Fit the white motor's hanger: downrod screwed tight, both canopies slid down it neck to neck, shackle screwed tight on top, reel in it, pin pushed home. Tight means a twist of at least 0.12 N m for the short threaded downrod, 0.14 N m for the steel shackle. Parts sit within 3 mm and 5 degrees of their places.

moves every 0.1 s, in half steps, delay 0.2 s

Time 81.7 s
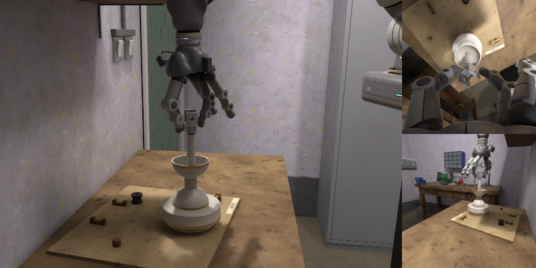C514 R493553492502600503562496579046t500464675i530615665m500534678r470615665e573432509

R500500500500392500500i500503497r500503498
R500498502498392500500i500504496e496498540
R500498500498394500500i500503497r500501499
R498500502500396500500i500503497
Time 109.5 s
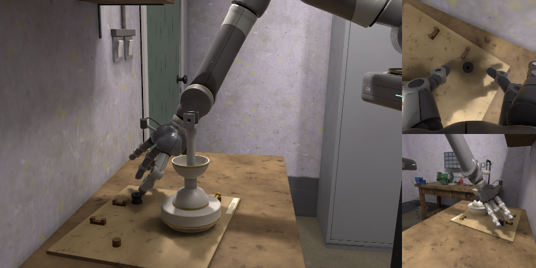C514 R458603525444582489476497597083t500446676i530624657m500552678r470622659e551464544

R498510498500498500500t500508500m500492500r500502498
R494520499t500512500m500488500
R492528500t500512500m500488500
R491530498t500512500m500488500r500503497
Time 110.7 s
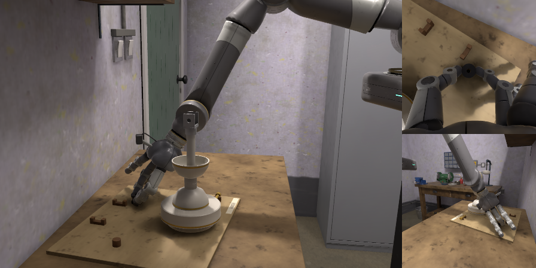C514 R455614524444582488475497597028t500473677i530624657m500524679r470621660e548475544

Rt500511496i500493506m500481493r500495504
Rt500512496i500492506m500484494r500493506
Ri500492506m500485495r500492506
Ri500492506r500493505
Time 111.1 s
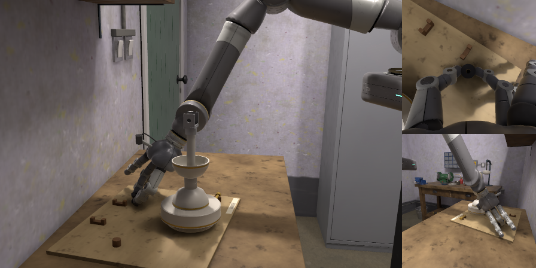C514 R455614524444582488475497597024t500473676i530621661m500520677r470618663e548475544

R500500502i500492505
R500490500i500492505r500497502
R502476498i500492505
R506454499503496495500t500509497i500492505m500487496
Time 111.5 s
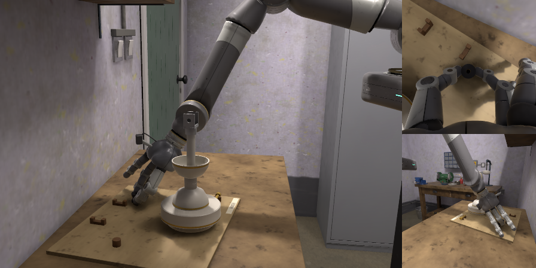C514 R455614525444582489476497597023t500474675i530610668m500520677r470610669e548475544

R513432501506492491500t500505499i500492504m500493498
R530412498516482480500i500495502
R551400497526472468500t500506498i500497501m500491497e537406453
R562396493533464462500t500508498i500497501m500489497
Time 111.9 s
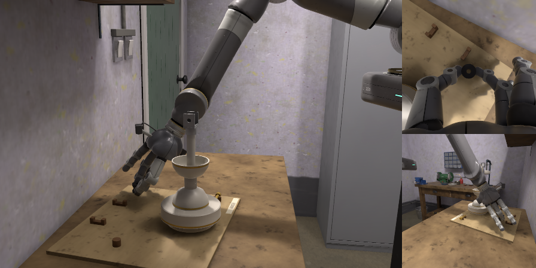C514 R457604525447584489473495596024t500474675i530600674m500521678r470606672e550466542

R569402496537462462500t500509497m500487496
R573406487537460462500t500510497i500498501m500485495
R575408480539462463500t500511497m500484494
R574410472544464464500
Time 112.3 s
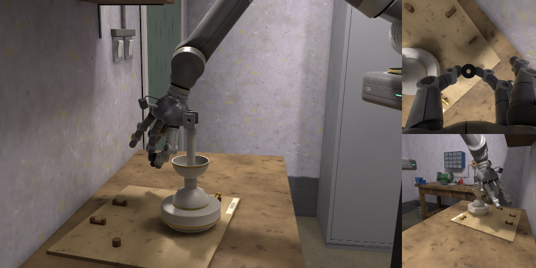C514 R470583524470595499447484584024t500474675i530596676m500521678r470606672e560446531

R570414465546464466500
R561418459548468467500
R552418454550472467500
R535420445550476465500
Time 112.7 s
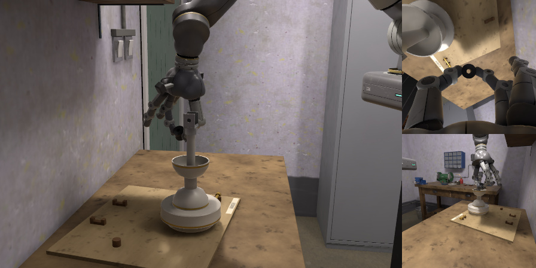C514 R487564519491597523422478559023t500475675i530595676m500520678r470606672e569435515

R522426440550480465500
R508442433548484465500
R497458429544490468500
R491480437535494472500
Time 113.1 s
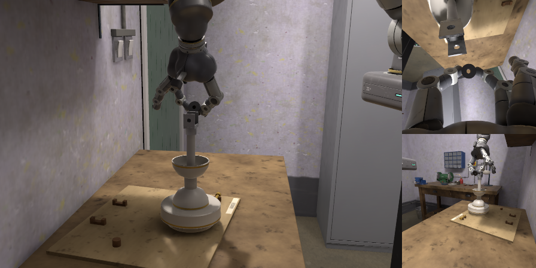C514 R496546509505583555408482535023t500475675i530595676m500520677r470606672e573437497

R487498448526496478500
R487508460519496482500
R489512466513498485500
R491514475508498490500
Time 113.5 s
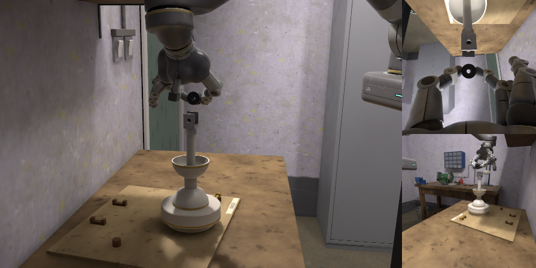C514 R494540495516565575404493526023t500475675i530595676m500520677r470606672e567456480

R493512485505498493500
R497504495503500497500t500506498i500499500m500490497
R500502498t500503499m500494498
Ri500501500r500503498
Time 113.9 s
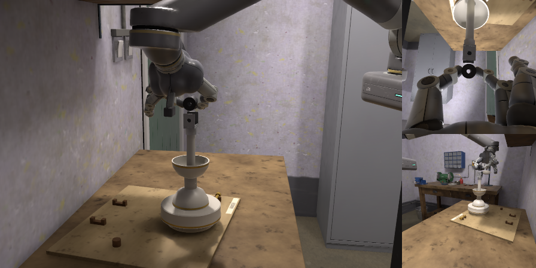C514 R492542490520558579403500524023t500475675i530595676m500520677r470606672e564469474

Ri500503499
hold
R500502500502500500500
R502504500504500499500
R502506500506498499500
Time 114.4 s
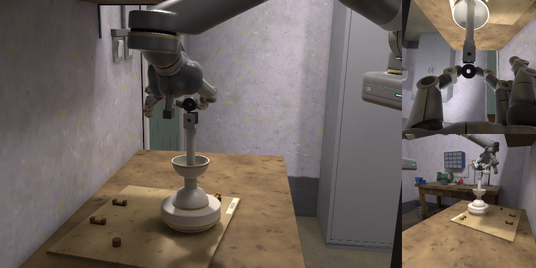C514 R492542489520557579403500524024t500474675i530596676m500521678r470606671e564470473

R502508500506498499500
R500510500
R500512500
R500516502
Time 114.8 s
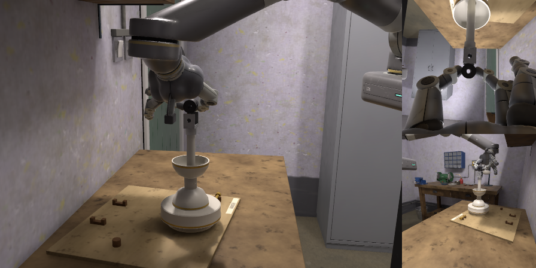C514 R493543489520554582403500523024t500474675i530597676m500521678r470606671e564473472

R500520502
R500522500
R500522500
R500520500
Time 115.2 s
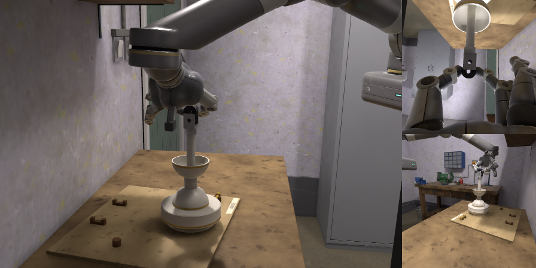C514 R493547489520554582403500524024t500474675i530597676m500521678r470606671e563475472

R500514500
R500508500
hold
hold
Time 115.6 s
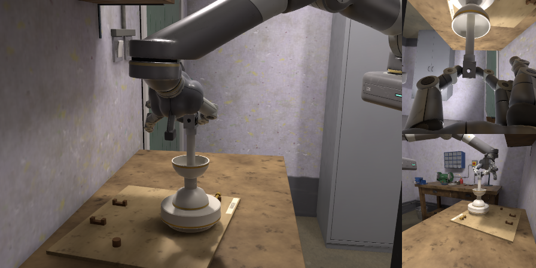C514 R492551489520554582403500524024t500474675i530597676m500521678r470606671e562478471

Rt500502499m500497499
Rt500501500m500499500r500501500
Rt500499500m500501500
Rt500497500m500502500
Rt500496500m500503500r500500501
Rt500494500i500507497m500507500r500504498
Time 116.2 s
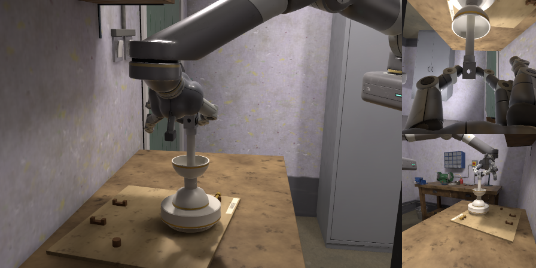C514 R493551489520554582403500523026t500473676i530597676m500522678r470606671e562478471

Rt500497500i500516491r500510493
Ri500516490r500508494
R500498500t500497500i500515490m500505500r500508494
R499488494t500489500i500513490m500512500r500507494
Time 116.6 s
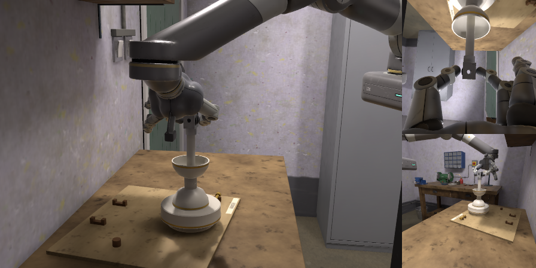C514 R493552489520554582403500523037t500468676i530604672m500528678r470610669e562478471

R498478490t500484500i500510492m500516500r500508493
R499474496496500501500r500505496
R500474510493498504500i500503497
R503474526487496507500t500496500r500505496e509422533
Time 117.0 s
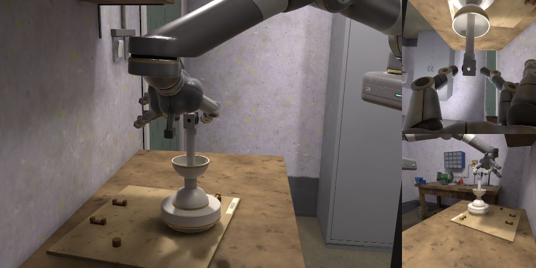C514 R492549488520554582403500523056t500460676i530621660m500539678r470619662e563477471

R505476536481494508500i500501499e514402548
R509482543475494509500e521394559
R515494550470494511500r500502498e526392574
R521514559459494511500
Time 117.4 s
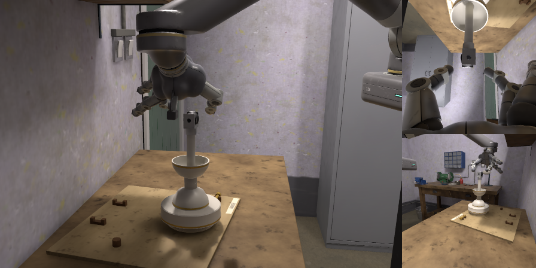C514 R493544493515562577402498521070t500452676i530624657m500546678r470623658e565462477

R526534564449496511500
R528548566445498510500
R530558563445500510500
R529566559445500512500
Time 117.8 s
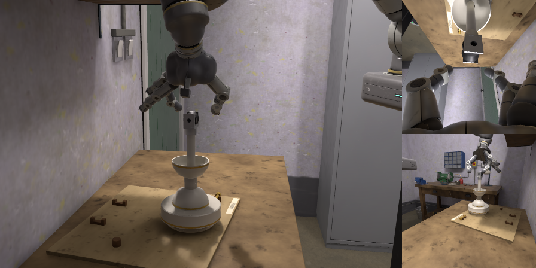C514 R497548505506582556402496517071t500452676i530625657m500546678r470623659e571439497

R527570558450500513500
R524574556453502512500
R523578548459502511500
R522582544463502510500
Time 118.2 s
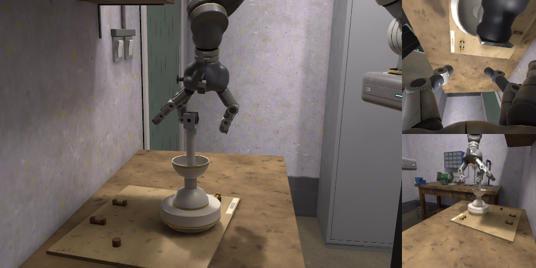C514 R503562517499598521402495518071t500452676i530625657m500546678r470623659e575429520

R520586539465504509500
R520588537465506509500
R520588535467506507500
R519582533469504507500
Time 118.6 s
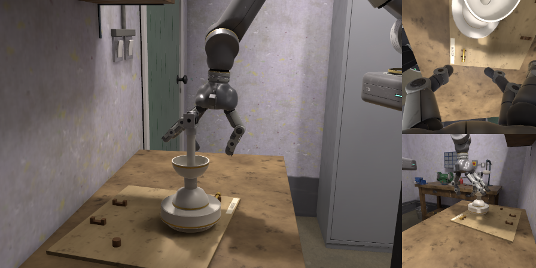C514 R508580526492599494403494522071t500452676i530625657m500546678r470623659e573433541

R516572527473504506500
R513554522478504505500
R507534515484502503500
R504518507490502502500
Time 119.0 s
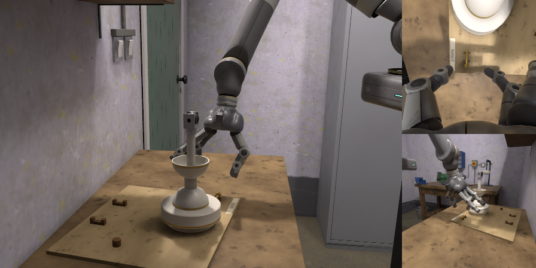C514 R512597532487595472404495527071t500452676i530625657m500546678r470623659e571448568

R502508502
hold
hold
hold
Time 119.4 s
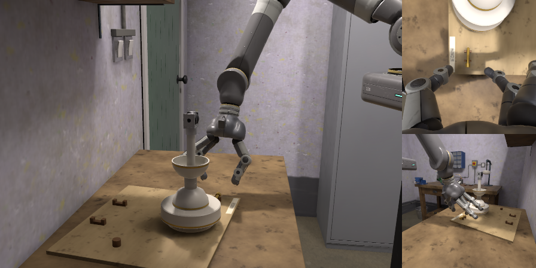C514 R513602534485593465404495529071t500452676i530625657m500546678r470623659e572455578

R500510500t500508500m500492500r500502498
R500520498t500512500m500488500
R499526494t500512500m500488500
R497530495t500512500m500488500
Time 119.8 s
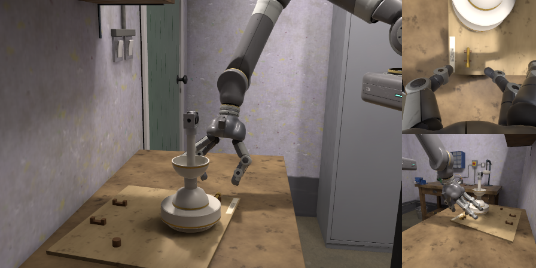C514 R513603534485593465404495529068t500453676i530625657m500544678r470623659e572456578

R497532495t500512500m500488500
R499530494t500512500m500488500
R499522496t500512500m500488500
R499516496t500512500m500488500
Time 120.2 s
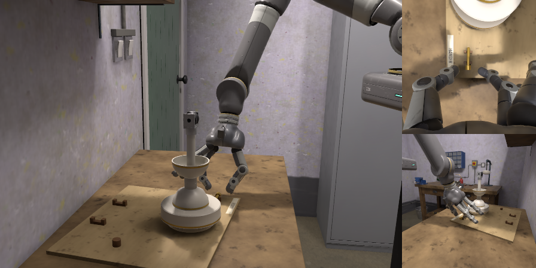C514 R512610532485593465404496529038t500467676i530625657m500529678r470622659e569461578

Rt500502499m500498499
Rt500506498i500497503m500491497r500501499
R500500500t500505500i500501500m500497500r500502498
Rt500503501
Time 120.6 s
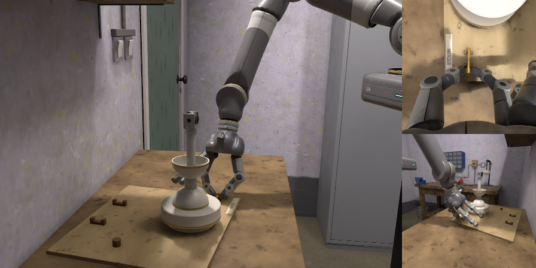C514 R512613532485593465404496529014t500479676i530625657m500516678r470622659e567464578

Rt500501499i500499500m500496498
Rt500506497i500496504m500487494r500499501
Rt500511494i500493506m500480490r500495504
Rt500512495i500492506m500482492r500492506
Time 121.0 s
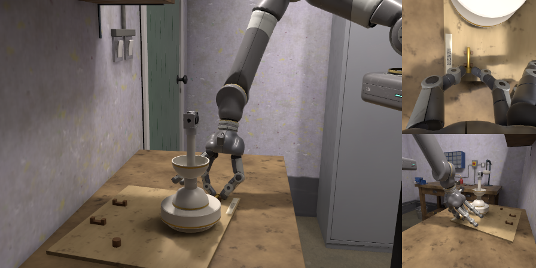C514 R512613532485593465404495529011t500481676i530623658m500515678r470621660e567464578

Rt500513495i500491507m500481492r500492506
Ri500493505r500492506
R500498500i500493504r500492505
R500488500i500496503
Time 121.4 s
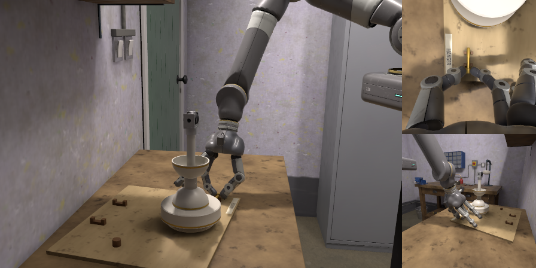C514 R512613532485593465404495529008t500482675i530614666m500513677r470614666e567464578

R500472500i500495503
R495448497i500495503r500495503
R492424490500500498500i500499500r500494503
R482406481501498496500
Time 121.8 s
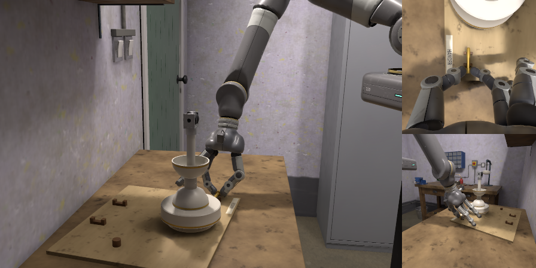C514 R512610532485593465404495529007t500482675i530608670m500513677r470606671e568461578

R475396477501498496500
R473390471499498496500r500496502
R473388471499500496500
R473390471499500496500
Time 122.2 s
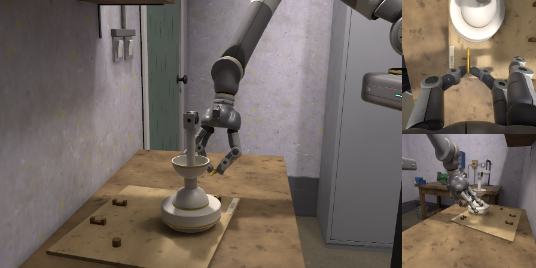C514 R508591528487593466404497529007t500482675i530601675m500513677r470599674e573447571

R475392469
R477396468497498497500e530460475
R479404468e524468481
R481432469498500498500
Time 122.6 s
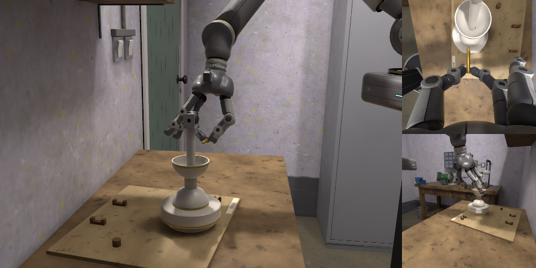C514 R503566521488593466404499529007t500482675i530601675m500513677r470596676e581434562

R485458466
R489480468
R492494473
R495500485
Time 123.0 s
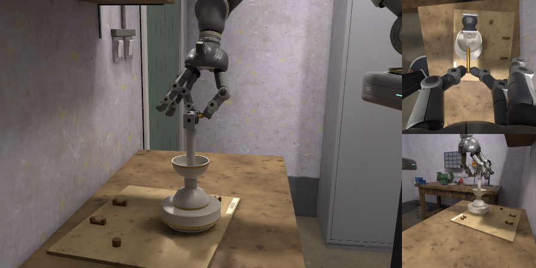C514 R499550514490593465404500528007t500482675i530601675m500513677r470596676e584428557

hold
hold
hold
hold
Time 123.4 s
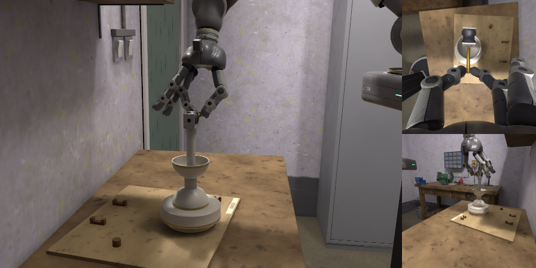C514 R498550510490593465404500528007t500482675i530601675m500513677r470596676e583428556

R500500498504502499500
R499498496508502498500
R499498494510502498500
R499498494509502496500
